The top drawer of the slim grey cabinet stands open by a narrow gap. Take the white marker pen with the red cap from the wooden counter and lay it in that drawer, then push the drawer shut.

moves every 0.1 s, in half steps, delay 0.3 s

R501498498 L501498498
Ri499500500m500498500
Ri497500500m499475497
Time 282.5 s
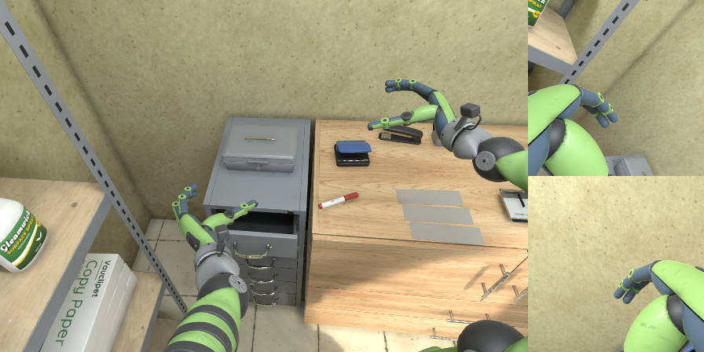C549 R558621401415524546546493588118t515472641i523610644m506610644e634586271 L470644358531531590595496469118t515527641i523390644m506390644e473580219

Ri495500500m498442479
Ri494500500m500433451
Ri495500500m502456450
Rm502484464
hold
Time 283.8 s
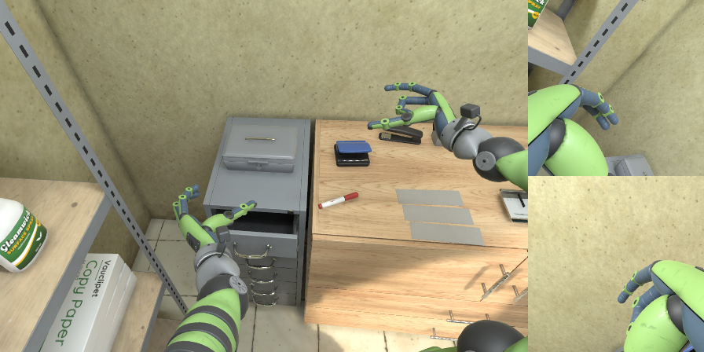C549 R558623401414525544544493589071t515481643i515601644m506533581e637587274 L470646358531532590595500467105t515519643i523399644m506399644e472580221

R501596525496472486500t500505500i500488500e561536599 L504582495504518545500t500490499i500512500m500512500
R499594525496472486500t500506501i500488500 L504582495504518545500i500512500m500512500
R501594525496472484500i500488500 L504580495504518545500i500512500m500512500
R501592525496472484500t500507499i500488500 L504580495504518543500t500495499i500505500m500505500
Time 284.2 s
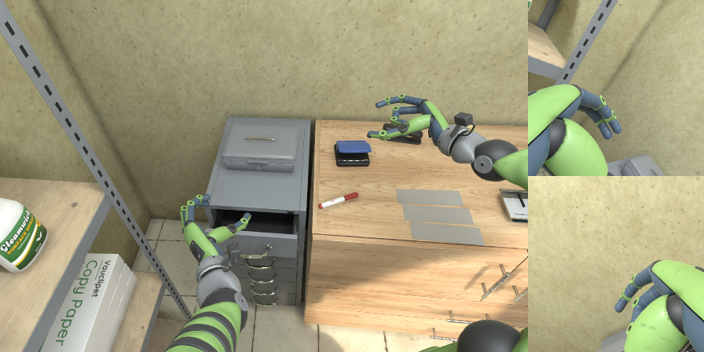C549 R558636404411531532531492595054t515491644i515585644m506533581e649592289 L470657358530538588589521460075t515505645i523415644m506415644e470582230

R501592525498474487500t500507501i500495500 L504580495504516545500t500494501i500504500m500504500
R501594525496472486500t500511502i500495500 L504582495504516545500t500489501
R499598525496472486500t500512502 L504584495503518547500t500493501i500501500m500501500
R499600527496472484500t499511501i500498500 L504588495503518547500t500492502i499506499m500504499
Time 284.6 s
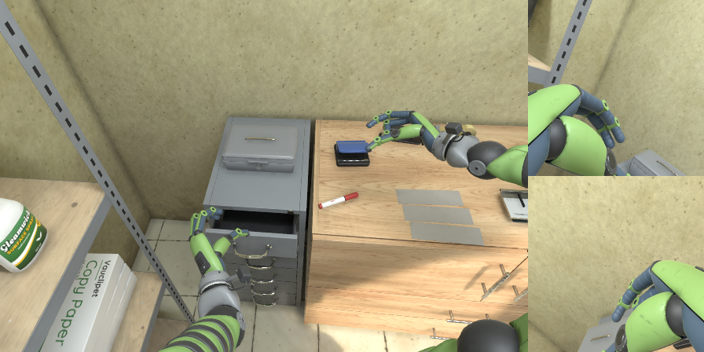C549 R558651408409538518516492598039t515498644i515569644m506533581e658600303 L470670357529543585578541453060t515502645i523427644m506427644e466586242

R497604526496472484500t499499500i500498500 L504588495503520549500t500498500i500501500m500501500
R495604526496472484500t499501500i500496499m500499498 L504590495503520549500t500496501i500502500m500501500e486554592
R495604524496470484500t499502500i500501500m500499500e562698595 L503590497503518549500t500487501i500506498m500503499e490558593
R495602524496472484500i500502500e544696587 L503592497503518547500t500499500i500498500m500498500e492564593
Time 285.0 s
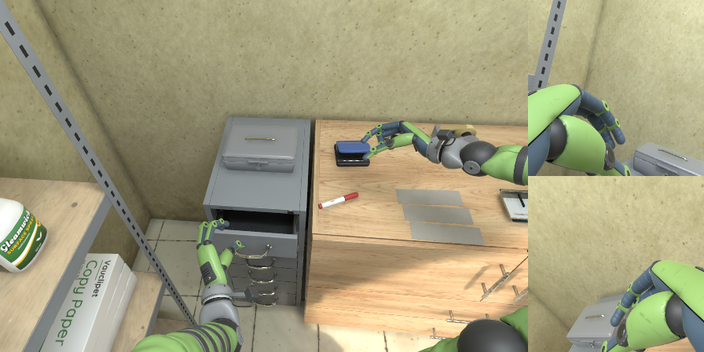C549 R558668412411546502499493600027t516509646i515566644m506534581e671620319 L471686357524549583558562447045t515491647i523432643m506430643e463592255

R493602523498472485500t499504500e523682579 L505594497503518547500e492570593
R492602521498474487500t499504500 L504598499503520547500m500497501e495576592
R488602520498474487500t499504500 L504602501503520549500
R485602515497476489500t499505500 L505612505503518549500
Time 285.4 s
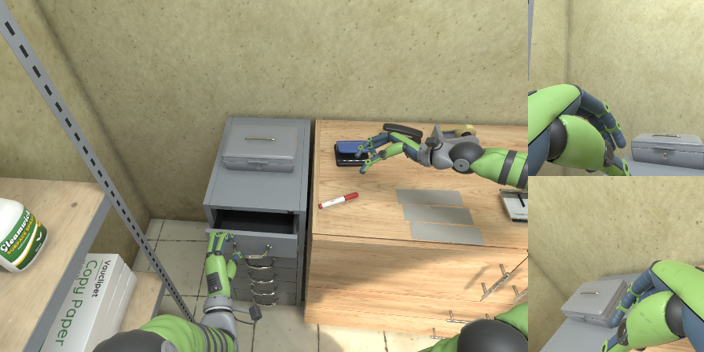C549 R558685415416552488484496599026t516509646i515566644m506534581e680649333 L471700357519554582535574443043t515488647i523430643m506429643e461601269

R481600509497480489500t499502500i500498499 L507620512503518547500
R477588502498486493500t499503500i500496499m501499497 L506630524503514540500
R476574497t499501500i500500501m501499500 L507632535503512532500e512622595
R479556494501496498500t499504500i500499500m500499499 L507620541502508521500
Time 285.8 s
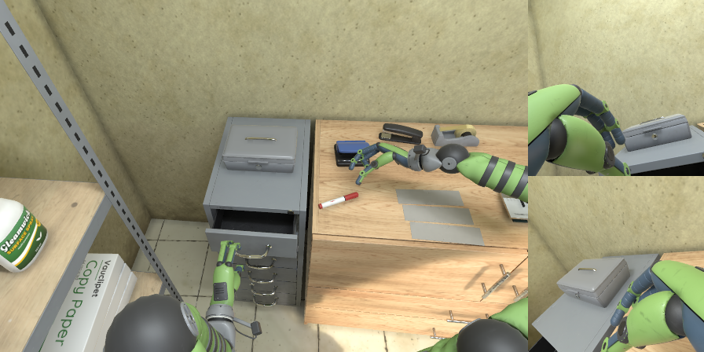C549 R556701418421557477471499596023t516513646i515566643m506534581e678668342 L471717358513557581509581442046t515490647i523429644m506428644e461614283

R483540493t499502500i500502500m500499501 L507602541
R488522492 L507576535
L505556526
L502534515
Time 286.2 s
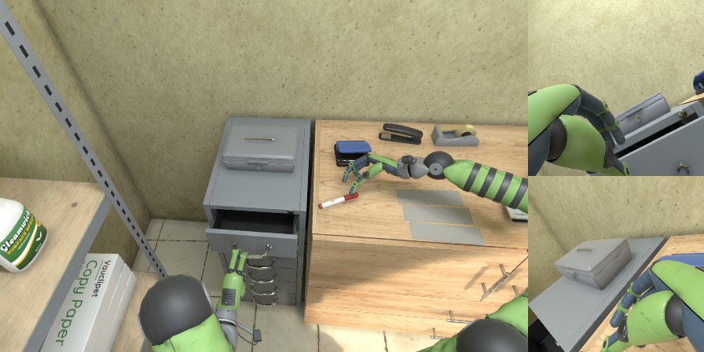C549 R553711417423558473467500595021t516514646i515564643m506535580e676673345 L472734363509557581495582443046t515490647i523429644m506428644e462632296

hold
hold
hold
hold
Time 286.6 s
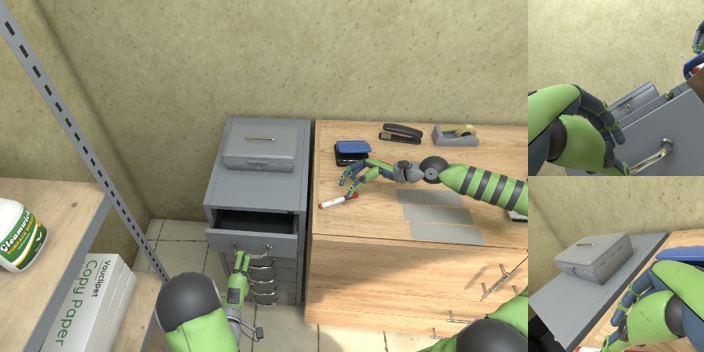C549 R552713417423559473467500594022t516514646i515566643m506535580e676673346 L473743367509557581494582443046t515490647i523429644m506428644e462639300

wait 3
R501496496 L499496496
hold
hold
R499496498
hold
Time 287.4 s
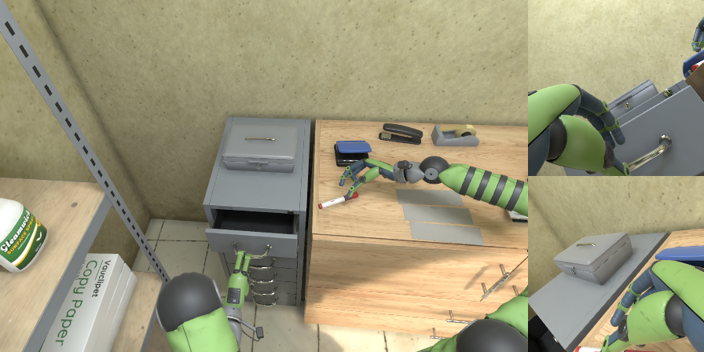C549 R552713417423559473467500594022t516514646i515566643m506535580e676673345 L473743367509557581494582443046t515490647i523429644m506428644e462639300

L501498498
hold
R499500498501500498500 L502498501
R495510496502500494500 L503504511
R490526493503500490500 L503510526
R482546491506500487500e484466520 L508520546
R476558489506500487500 L508526559
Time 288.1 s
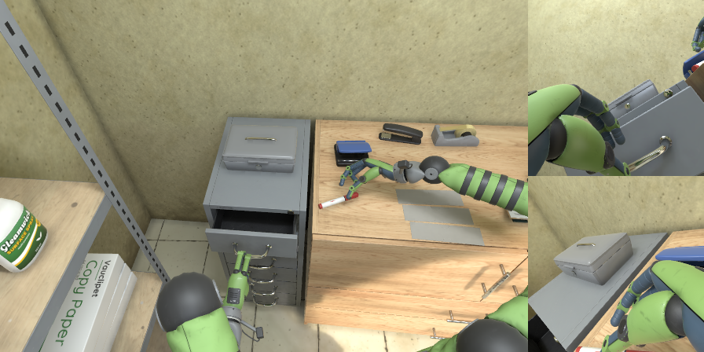C549 R552713417424559474467500594022t516514646i515566643m506535580e676672346 L473743368509557581494582443046t515490647i523429644m506428644e463639300

R476554489505500489500 L510524553
R482542491 L507518540
R488524492 L504510524
R493514496 L502504513
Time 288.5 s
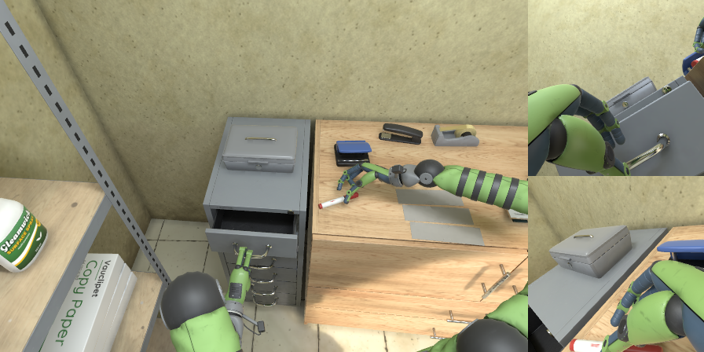C549 R549721416428564475467500594022t516514646i515566643m506535580e673667349 L474747375509557581494582443046t515490647i523429644m506428644e464644302

R497506497
hold
Rt499502500
Rt499506501i500496500m500499499
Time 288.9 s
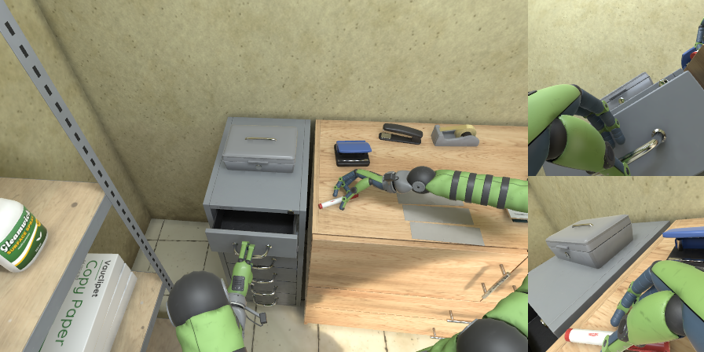C549 R548725415429566475467500594022t516514646i515566643m506535580e671665351 L475748379509557581494582443046t515490647i523429644m506428644e465645303

Rt499510501i501492498m500500496
Rt499511501i501491498
Rt499511500i501492498m501500496 Lt500498500i500503500m500504500
Rt498515500i500490497m501500496 Lt500496500i500505500m500505500
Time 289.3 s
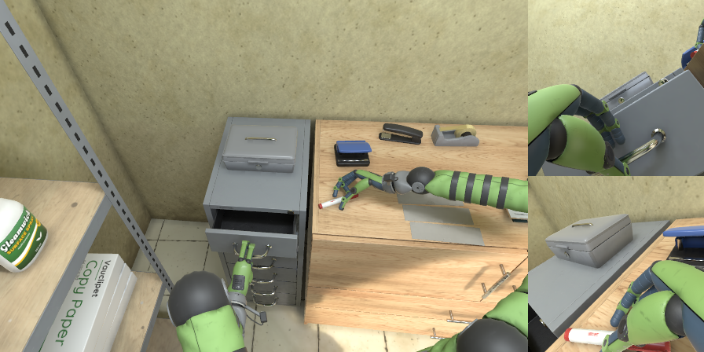C549 R548725415429566475467500595016t517517647i516562643m506535579e671665351 L475748379509557581494582443046t515490647i523429644m506428644e465646303

Rt498515499i500490497m500500496 Lm500505500
Rt498515499i500490497m500500496 Lt500496500i500505500m500505500
Ri501489497m500500496 Lt499495500i500504500m500505500
R499498498t499514499i502487496m500500496 Lt499495500i500505500m500505500
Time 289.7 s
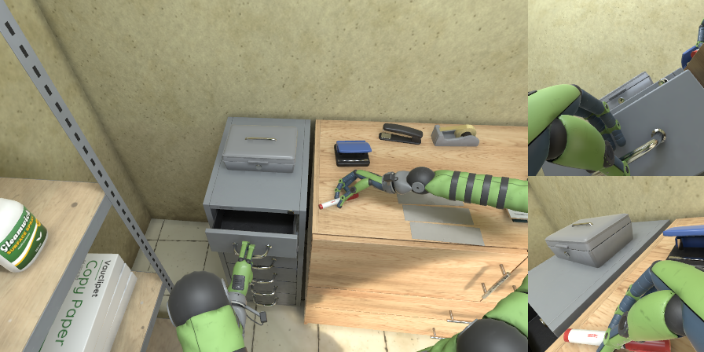C549 R548725415429566475467500594005t517526647i515555641m506536575e671665351 L475748379509557581494582443037t515486647i523434644m506434644e465646303

Rt498514499i502486495 Lt500495500i500505500m500505500
Rm500500496 Lt500495500i500505500m500505500
Lt500495500i500505500m500505500
Lt500495500i500505500m500505500
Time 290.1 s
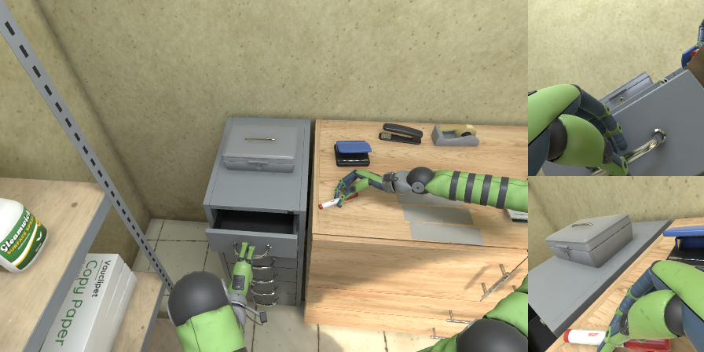C549 R548725415429566475467500595004t517527647i516555642m506537572e671665351 L475748379509557581494582443024t515480647i523440644m506440644e465645303

R501498498m501500497 Lt500495500i500505500m500505500
Lt500495500i500505500m500505500
Lt500501500i500505500m500502500
Rt499510500i501490497m500500497 Lt500496500i500502499m500502499
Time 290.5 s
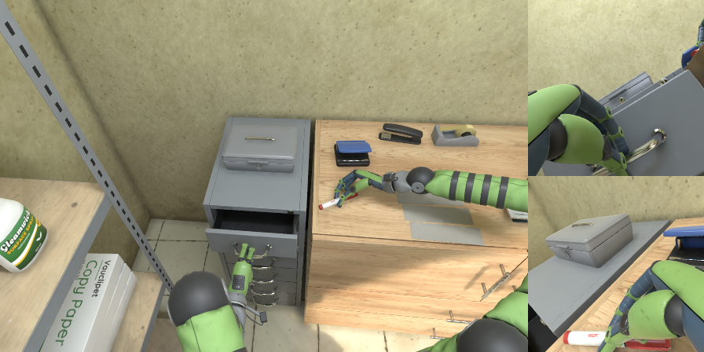C549 R548725415429566475467500594004t517527647i516555642m507537570e671664351 L475748379509557581494582443012t515474647i523447644m506447644e465645303

Rt498504500i500495499 Lt501489500i499505497m500503498
R499490498 L498500491t501481499i498509495m500505497
R499480498t499506500i501493497 L499498481m500506497
R497460495m500499497 L496498463t501483499i498511496m500507497
R493438494500498500500t499505500i501494498 L495498445
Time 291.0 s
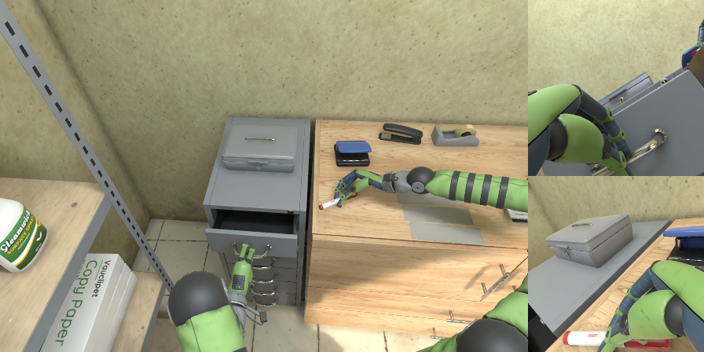C549 R548725415429566475467500595005t517526647i515556643m506537569e671665351 L475748379509557581494582443009t515472647i523448644m506447644e465645303

R472420488500494500500 L491498423m499508496
R446410478500490500500 L490498404
R427418473500486500500 L489500399
R419432469500486500500 L490500406
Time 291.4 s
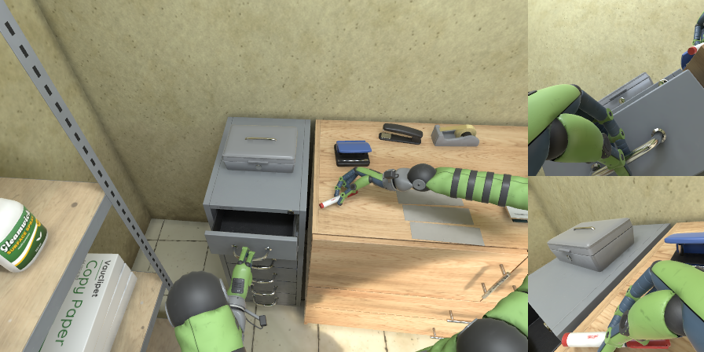C549 R547719415429566475467500594005t516526647i516556643m506537568e671661351 L474748374509557581494582443009t515471647i523447644m507447644e463645302

R431450472500486500500e465488536 L490500424
R444464478e471494529 L494498442
R463476485499492502500t499506500i500493498e482502520 L494498461
Re488500511
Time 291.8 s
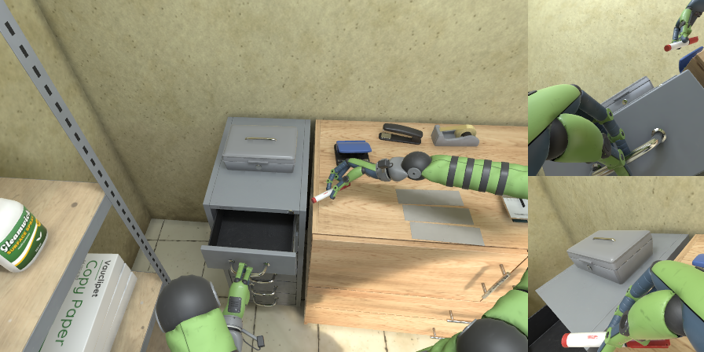C549 R537707412431566471461500592005t516526647i516556643m506536568e666655355 L473748360509557581494582443008t514471647i523447644m506447644e459645300

Re494502507
R497496497500500500500
Re499504502
hold
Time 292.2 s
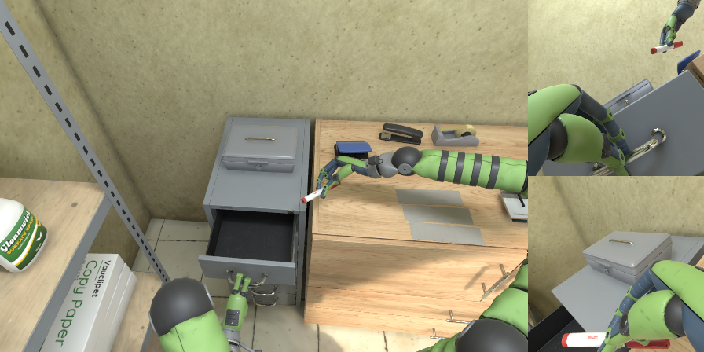C549 R531704409432565467457500590005t516526647i515555643m506536568e663654358 L472748355509557581494582443008t514471647i523447644m506447644e458645300

R501498496 Lt503484499
hold
R499498496
R482496491502498499500
